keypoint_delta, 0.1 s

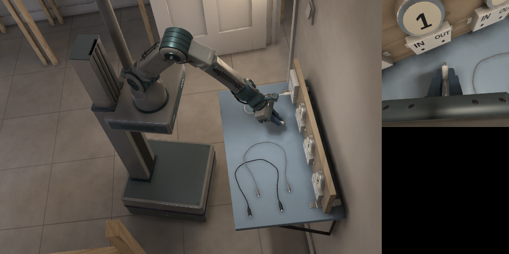R 162 1432 947, 58 80 -17, -27 -1 -96, 11. Camera 1503, -12 83 55, 99 14 0

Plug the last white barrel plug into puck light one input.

R502502499503496515515497534
